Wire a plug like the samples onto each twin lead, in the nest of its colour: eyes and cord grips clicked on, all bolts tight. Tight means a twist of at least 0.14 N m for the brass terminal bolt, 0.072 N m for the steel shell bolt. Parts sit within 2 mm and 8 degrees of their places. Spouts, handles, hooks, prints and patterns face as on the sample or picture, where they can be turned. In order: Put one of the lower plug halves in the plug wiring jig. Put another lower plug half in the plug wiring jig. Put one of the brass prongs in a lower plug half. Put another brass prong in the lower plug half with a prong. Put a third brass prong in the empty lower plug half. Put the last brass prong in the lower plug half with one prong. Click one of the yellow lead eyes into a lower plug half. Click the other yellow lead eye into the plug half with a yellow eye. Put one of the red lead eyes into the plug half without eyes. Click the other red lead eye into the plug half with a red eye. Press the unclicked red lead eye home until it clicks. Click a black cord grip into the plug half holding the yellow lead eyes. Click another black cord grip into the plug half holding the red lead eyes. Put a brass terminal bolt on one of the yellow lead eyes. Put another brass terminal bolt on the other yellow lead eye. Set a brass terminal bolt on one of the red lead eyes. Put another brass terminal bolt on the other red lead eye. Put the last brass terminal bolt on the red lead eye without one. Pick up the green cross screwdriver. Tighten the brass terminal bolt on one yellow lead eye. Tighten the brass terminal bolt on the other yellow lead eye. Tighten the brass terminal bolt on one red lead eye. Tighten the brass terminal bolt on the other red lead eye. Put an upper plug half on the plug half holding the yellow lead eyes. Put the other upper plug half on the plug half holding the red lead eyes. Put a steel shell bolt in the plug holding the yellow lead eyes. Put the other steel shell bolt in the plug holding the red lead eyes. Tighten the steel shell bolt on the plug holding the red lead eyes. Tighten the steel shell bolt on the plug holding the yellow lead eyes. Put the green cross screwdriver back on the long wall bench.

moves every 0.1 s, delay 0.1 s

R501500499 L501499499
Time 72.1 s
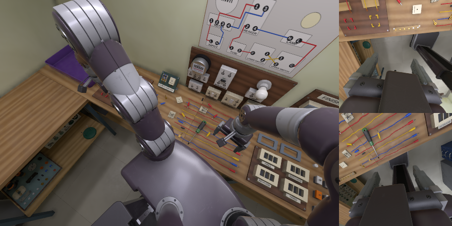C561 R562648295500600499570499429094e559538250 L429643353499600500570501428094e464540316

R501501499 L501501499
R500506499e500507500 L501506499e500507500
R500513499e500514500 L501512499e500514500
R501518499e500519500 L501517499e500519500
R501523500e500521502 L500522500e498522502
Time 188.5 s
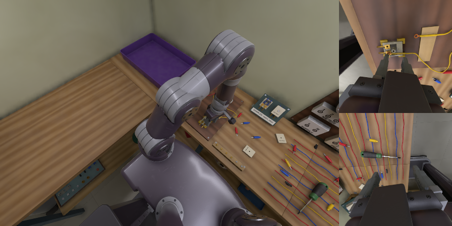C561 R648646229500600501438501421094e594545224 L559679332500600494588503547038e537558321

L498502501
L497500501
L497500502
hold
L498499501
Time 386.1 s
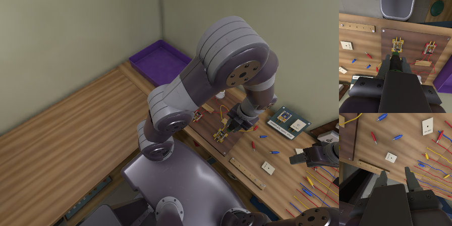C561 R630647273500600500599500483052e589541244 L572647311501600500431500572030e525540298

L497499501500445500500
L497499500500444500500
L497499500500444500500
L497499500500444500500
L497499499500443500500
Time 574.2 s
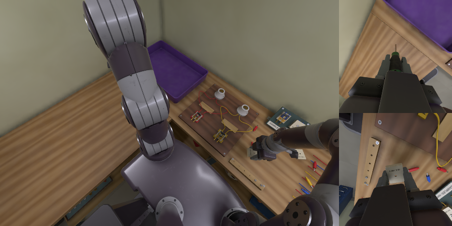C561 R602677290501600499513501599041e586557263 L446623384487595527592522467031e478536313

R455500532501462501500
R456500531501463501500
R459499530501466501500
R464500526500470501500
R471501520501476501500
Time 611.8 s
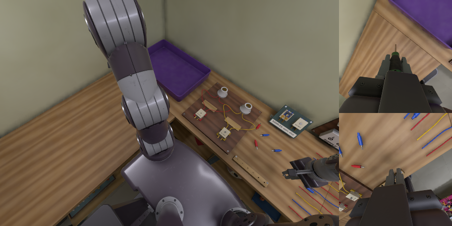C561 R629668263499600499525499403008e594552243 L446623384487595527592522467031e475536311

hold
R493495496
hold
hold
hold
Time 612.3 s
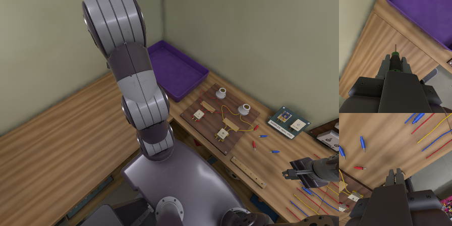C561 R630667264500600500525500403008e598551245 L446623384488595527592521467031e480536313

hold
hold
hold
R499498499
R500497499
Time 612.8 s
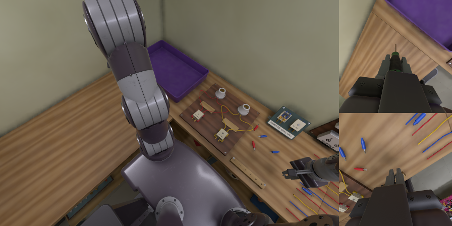C561 R629667263500600500525500403008e597552244 L446623384487595527592522467031e478536313

R501497499
R500496499
R500494499
R498493501
R491494507500497500500
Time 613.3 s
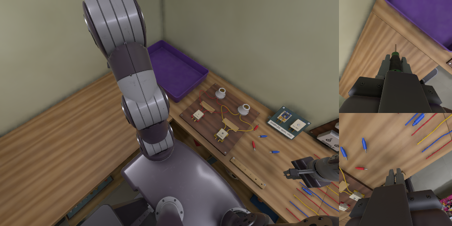C561 R629665264500600500525500403008e595551244 L446623384487595527592522467031e478536313

R483496516500493500500
R472499528500489500500
R463501536500486501500
R459502540501485501500
R458502541501484501500
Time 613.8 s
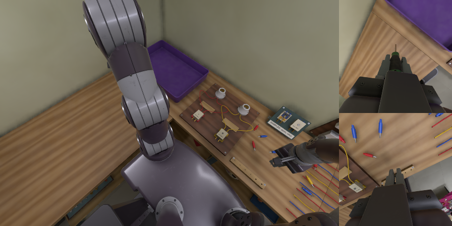C561 R615664277501600498542498409008e588549250 L446623384487595527592522467031e478536313

R458503541501484501500
R458503541501484501500
R458502541502484501500
R458502541501484501500
R458502541501484501500
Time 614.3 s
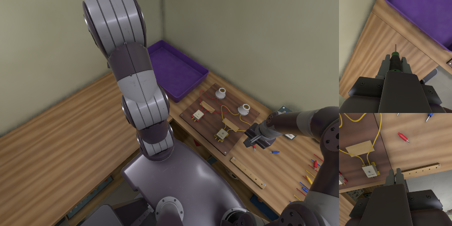C561 R593666300501600499567498426008e577551262 L446623384487595527592522467031e478536313

R457502542501484501500
R457502541501484501500
R458502541501484501500
R458502541501484501500
R459502541501484501500
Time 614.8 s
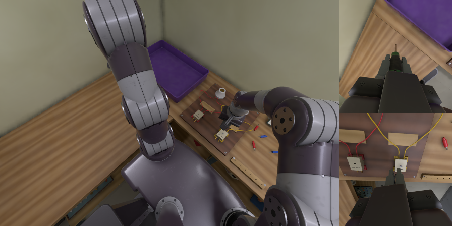C561 R570667323501600499587498450008e564558275 L446623384487595527592522467031e479536312

R459503540501484501500
R461504538501485501500
R466506534501487501500
R472509527501489501500
R481514519501492501500
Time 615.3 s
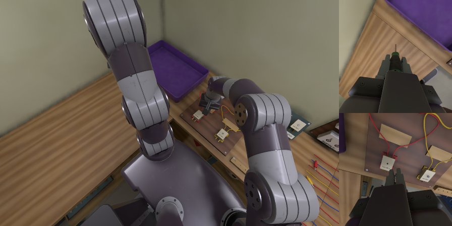C561 R549670343501600499597499475008e553570287 L446623383487595527592522467031e479536312

R489517511501496501500
R495514505501498500500
R499509500501499500500
R500504499
hold
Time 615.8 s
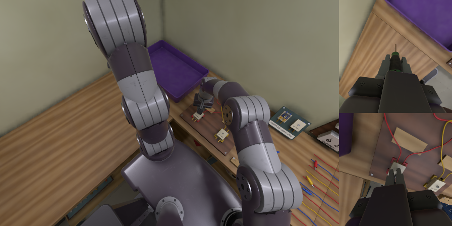C561 R545677348500600500598500481008e550579291 L446623383487595527592522467031e479536312

hold
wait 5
R501502499
R502504499
R502504499
R501504499
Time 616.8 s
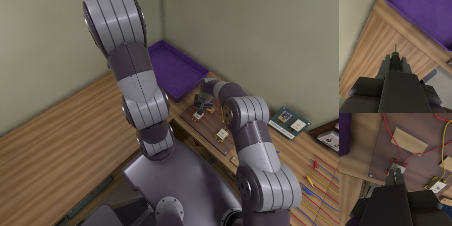C561 R545678348500600500598500481008e550580292 L446623383487595527592522467031e479536312

R500503499
R500502499
R500502499
R500502499
R500501499501501500500
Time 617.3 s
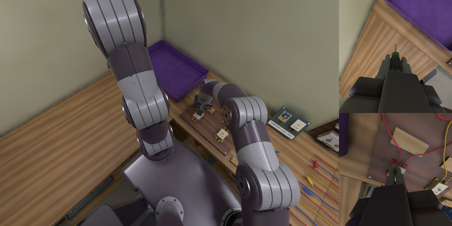C561 R545680348500600500598500481008e550581293 L446623383487595527592522467031e479536312

hold
R500501499500500500500
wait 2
R500500499
R500498500
R500497499
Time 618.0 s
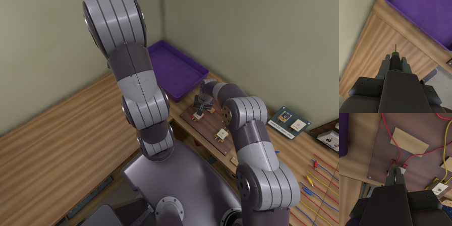C561 R545680348500600500598500480008e550581293 L446623383487595527592522467031e479536312

R500496499
hold
hold
R501501499
R501502499
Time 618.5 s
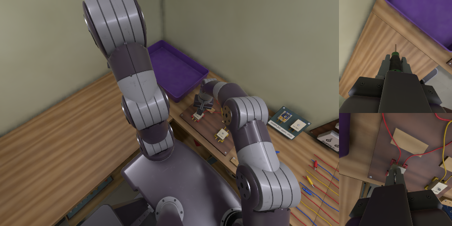C561 R545679348500600500598500481008e550581292 L446623383487595527592522467031e479536312

R500502499
R500502499
hold
hold
hold
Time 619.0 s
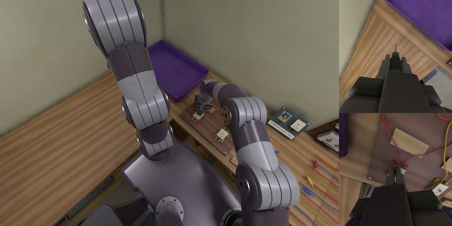C561 R546681348500600500598500481008e550582293 L446623383487595527592522467031e479536312

R500500499
R500501499
R500501499
R500501498
hold
hold
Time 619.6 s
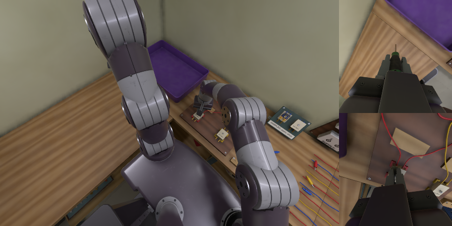C561 R546682348500600500598500481008e550582293 L446623383487595527592522467031e479536312

R500500499
hold
hold
R500500499500500500510
R500499499500500500506
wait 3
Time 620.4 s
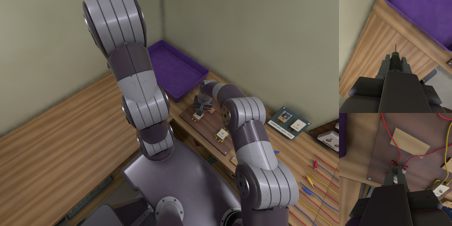C561 R546682348500600500598500481014e550583293 L446623383487595527592522467031e479536312

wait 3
R500496498
R500493498
R500490499
R500489499
R500493499
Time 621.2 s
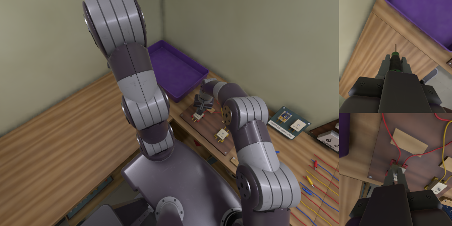C561 R546679348500600500598500481014e550581292 L446623383487595527592522467031e479536312

hold
hold
R500493498
R501486498
R504476495500501500500
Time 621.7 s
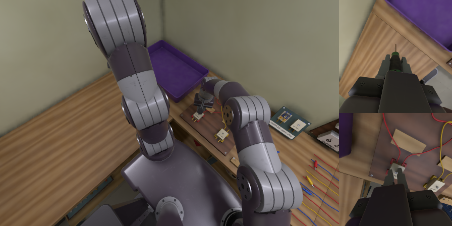C561 R546676348500600500598500481014e550579291 L446623383487595527592522467031e479536312

R509468491500503500500
R521468481500507500500
R533473470500512500500 L501498498
R540480464500514500500 L506497497500497499500
R543488462499515500500 L512497494500493498500
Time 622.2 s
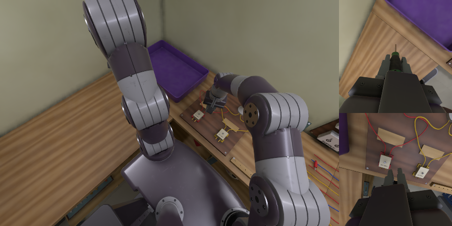C561 R557661339500600501595500468014e555565283 L447623383487596527592521468031e479536312

R543492461499515500500 L525500489500485495500
R544492460499515500500 L539504484500477493500
R544492461499515499500 L549504481500471491500
R544493461499516499500 L556505478500467490500
R544493461500516499500 L558506477499466490500
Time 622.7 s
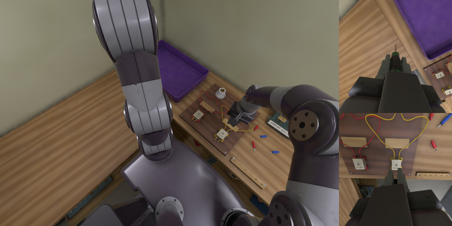C561 R580657318500600500582500442014e567553270 L465625376489597522599510507031e485534307

R544492461500515499500 L558506478498466490500
R543492461499515500500 L558506482498465490500
R543493461499515500500 L559507486498465491500
R544493461499515499500 L560507488498465492500
R544493461499515499500 L560506488498466492500
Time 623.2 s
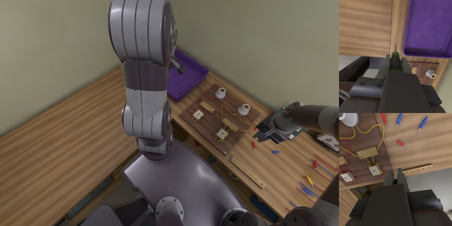C561 R603653298500600501562501422014e577547257 L497629367492599513574497567031e492533303

R543493462499515499500 L559505483498467493500
R541493463499514499500 L558506478497466494500
R535493467499512499500 L555506474497467494500
R530494472499511500500 L552507472497468495500
R524496478499509499500 L543508472497471495500
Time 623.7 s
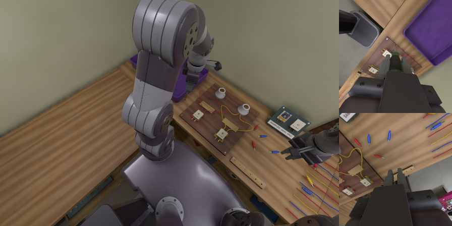C561 R624649280500600500540500408014e585545247 L528632357496600506519495598031e500535306

R519497482500507499500 L535510474497475496500
R512497488500505499500 L525514481497481497500
R507498493 L516516488498488498500
R503499497499501500500 L508514494499494499500
L502509498
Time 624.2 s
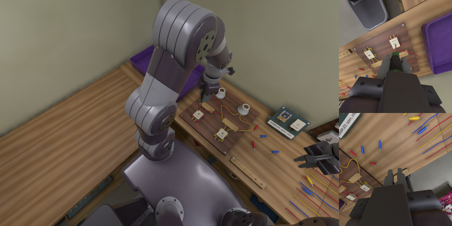C561 R632648273500600500531500405014e588545243 L543640347500600501483499599031e507537308

L499504499
hold
L499499499
hold
hold
hold
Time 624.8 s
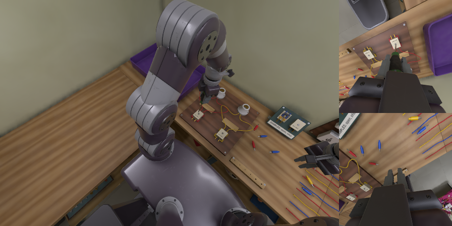C561 R632648273500600500531500405014e589545243 L544642347500600501482499598031e509538309

L499499500
L499499501
R499498500
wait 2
R499500499 L499499499
hold
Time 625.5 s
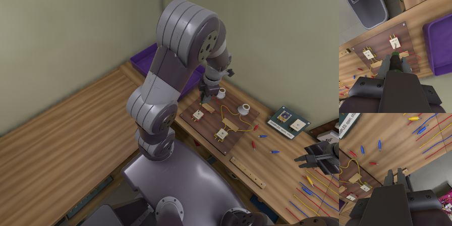C561 R632648273500600500531500405014e589545243 L544642347500600501482499598031e509538309

hold
hold
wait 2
L502503499
L504506499
L503507500
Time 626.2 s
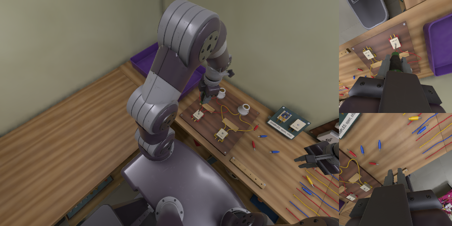C561 R632648273500600500531500405014e589545244 L544643347500600501482499598031e509538309

L501506500500499499500
L499504499
L499503499500500500500
L499502500
L500502500
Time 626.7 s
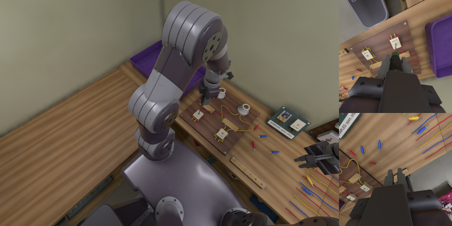C561 R632648273500600500531500405014e589545243 L545646347500600500482500598031e511540311

L500503499
L499502499
L498502499
hold
L499502499
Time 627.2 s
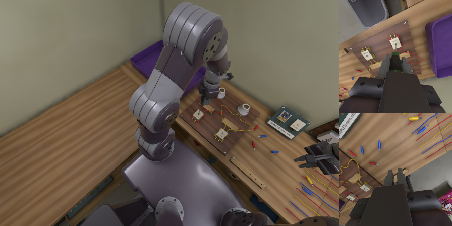C561 R632648273500600500531500405014e589545244 L545647347500600501482499598031e512540312

hold
hold
L499502499500525500500
L498502498500549500500
L498501498499557500500
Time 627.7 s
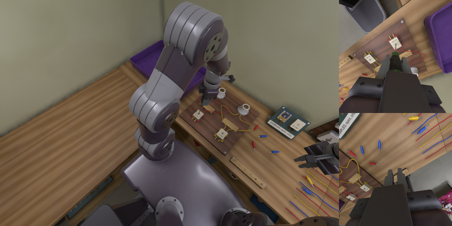C561 R632648273500600500531500405014e589545244 L545647347500600501507499600031e512540312

L498501499499558500500
L498501499500558500500
L498501498500558500500
L498501498500558500500
L498501499500558500500
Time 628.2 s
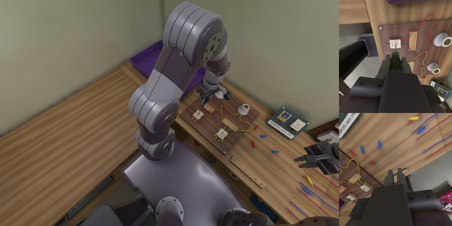C561 R632648273500600500531500405014e589545244 L545647347500600501592499539031e512540312

L498501499500557500500
L498501499500558500500
L499501500500558500500
L499501500500558500500
L499501500500558500500
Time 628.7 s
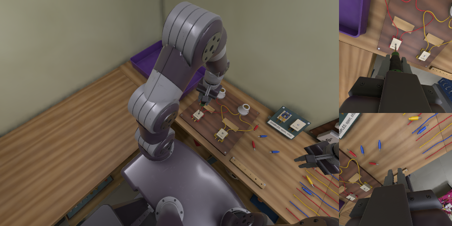C561 R632648273500600500531500405014e589545244 L544647347500600501576500435031e511540311

L499501500500558500500
L499501500500558500500
L499501500500558500500
L499501500500558500500
L499501500499558500500
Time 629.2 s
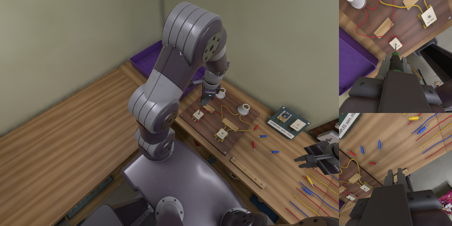C561 R632648273500600500531500405014e589545244 L544647347500600501477501403031e511540312

L499501500499557500500
L499501500500558500500
L499501499500558500500
L500501499500559500500
L500501499500558500500
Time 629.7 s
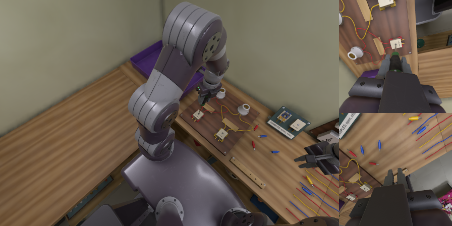C561 R632648273500600500531500405014e589545244 L545647347500600501403500477031e511540312

L500501499499553500500
L499501499499534500500
L499501499500512500500
hold
hold
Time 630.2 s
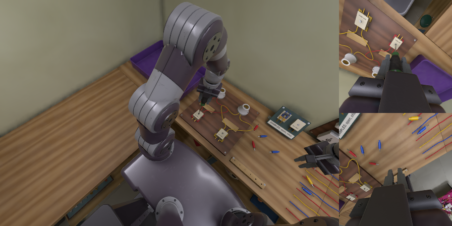C561 R632648273500600500531500405014e589545244 L545647347500600501408500539031e512541312

L498498499500496500500
L498495499500488500500
L499495499500469500500
L499496499500452500500
L498498500500445500500
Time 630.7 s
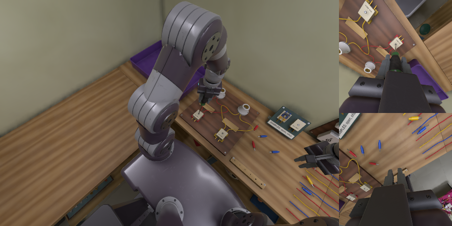C561 R632648273500600500531500405014e589545243 L545646347500600501400500505031e511540311

L498499500500443500500
L499499499500443500500
L499499498500443500500
L499499498500443500500
L499499499500443500500
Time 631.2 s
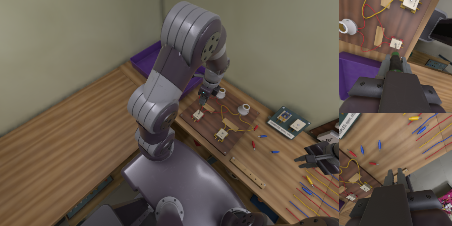C561 R632648273500600500531500405014e589545243 L544646347500600500449500414031e511540311

L499499499500443500500
L499499498500443500500
L499499498500443500500
L500499498500443500500
L500499499500443500500
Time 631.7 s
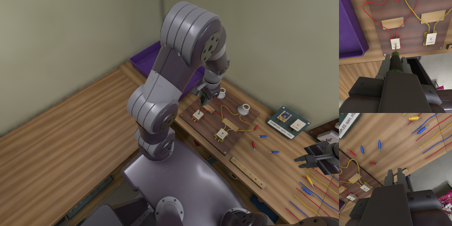C561 R632648273500600500531500405014e589545243 L544646346500600500553500415031e510540311

L500499499500443500500
L500499499500443500500
L501499499500443500500
L501500499500443500500
L500499500501442500500
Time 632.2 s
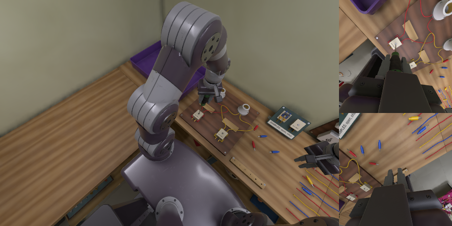C561 R632648273500600500531500405014e589545243 L545646346500600500600500508031e511540311

L500499500501443500500
L500499500500443500500
L500499500500443500500
L499500500501447500500
L499503500501467500500
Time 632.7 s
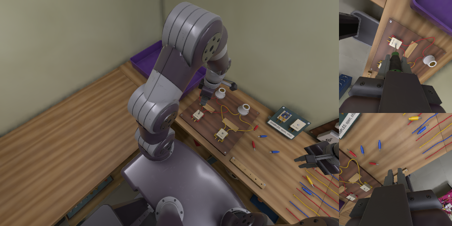C561 R632648273500600500531500405014e589545243 L545646347500600500540500592031e511540311

L499505500500493499500
L499503499500523500500
L499502498500546500500
L499501498500557500500
L498501498500559500500
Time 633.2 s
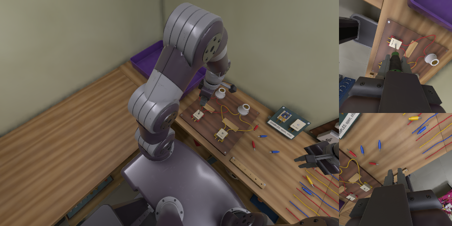C561 R632648273500600500531500405014e589545244 L545647347500600501563499578031e512541312

L498501499499559500500
L498501499499560500500
L498501499500560500500
L498501499500559500500
L498501499500559500500
